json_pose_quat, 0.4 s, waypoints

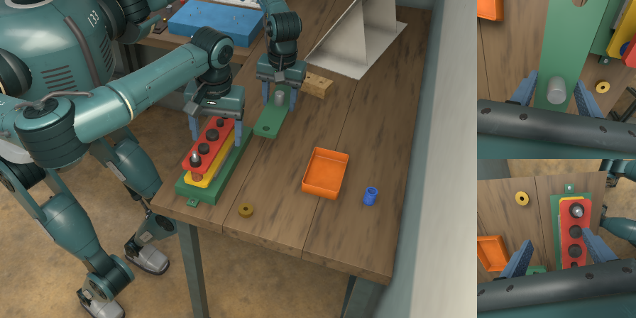R 427 61 161, -1 0 -100, -93 -37 1, 80. L 440 309 93, -1 0 -100, -98 -21 1, 58. Base. Camera 845 -474 765, -40 59 -70, 84 55 -2
{"right": {"position": [0.427, 0.061, 0.161], "rotation": [0.005, 0.828, -0.561, -0.003], "gripper": 0.080}, "left": {"position": [0.440, 0.309, 0.093], "rotation": [0.000, 0.778, -0.628, -0.004], "gripper": 0.058}, "base": [0.000, 0.000, 0.000]}

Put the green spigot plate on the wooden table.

{"right": {"position": [0.378, 0.114, 0.165], "rotation": [0.003, 0.783, -0.622, -0.004]}, "left": {"position": [0.443, 0.321, 0.026], "rotation": [-0.002, 0.778, -0.628, -0.003], "gripper": 0.046}}
